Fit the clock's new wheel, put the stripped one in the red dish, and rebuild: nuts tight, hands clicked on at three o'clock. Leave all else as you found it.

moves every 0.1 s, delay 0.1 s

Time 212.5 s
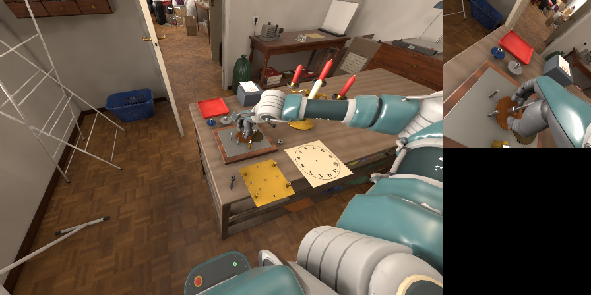C550 R524610362500600499471501596029t515525624i524569625m506569625r490540566l478539560e602543298 E480550

Rt500504500i500495500m500495500
hold
Rt500504500i500495500m500495500
Rt500503500i500495500m500495500
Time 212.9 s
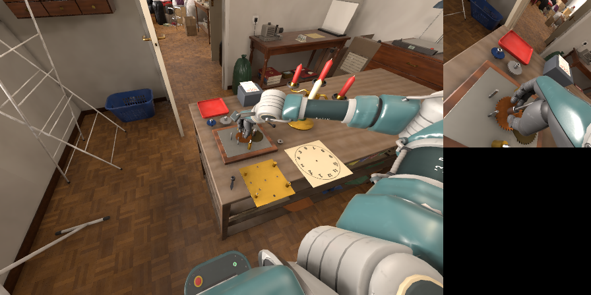C550 R524610362500600499471501596020t515529624i524564625m506563625r490540566l478539560e602543298 E480550

Rt500503500i500495500m500495500
Rt500503500i500495500m500495500
Rt500504500i500495500m500495500
Ri500495500m500495500
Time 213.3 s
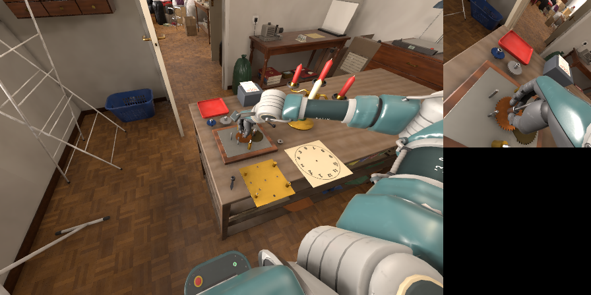C550 R524610362500600499471501596010t515532624i524558626m506558626r490540566l478539560e602543298 E480550

Rt500499500i500495500m500500499
Rt500501500i500497500m500498499
Rt500506499i499498499m500496499r500500499
Rt500509498i499498498m500495498r500500497l501500497
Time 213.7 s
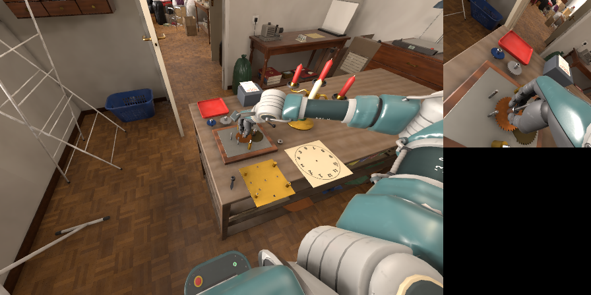C550 R524610362500600499471501596009t515532625i524555626m506557626r490540566l478539560e602543298 E480550

Rm500495498
Rt501507498i499497499r500500497
Rr500500497l500500498
Rr500500497l500500498
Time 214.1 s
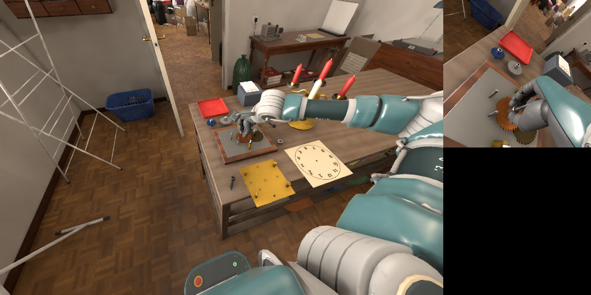C550 R524610362500600499471501596008t515534624i524556625m506557626r490540563l479539557e602543298 E480550

R499497499
R499494499r500501497l500501498
R499491499
R499489499
